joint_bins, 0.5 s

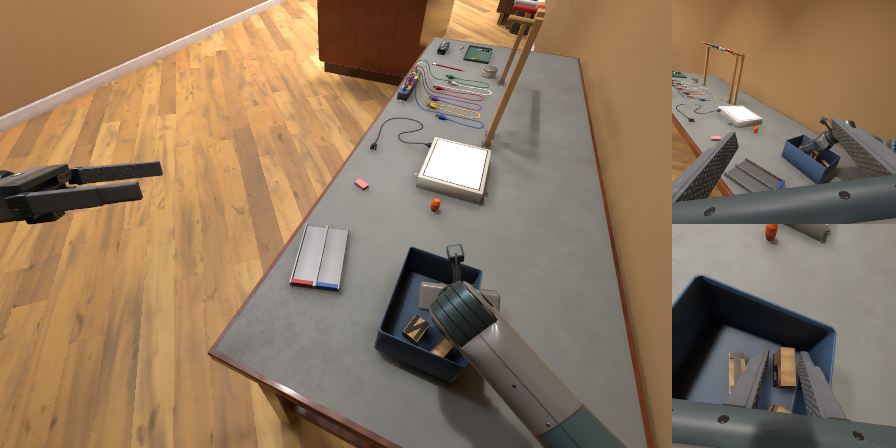R joints 38 52 -44 121 -154 88 47, 651 -363 39, 63 -18 -75, -5 -98 19, 40. L joints 24 37 8 132 -88 64 11, 540 185 336, 49 -87 -7, -78 -48 41, 128. Torso joints 638. Camera 245 -188 648, 65 15 -74, 23 -97 1

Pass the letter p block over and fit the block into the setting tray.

135 129 131 132 135 136 126 0 135 127 116 130 118 130 135 247 128
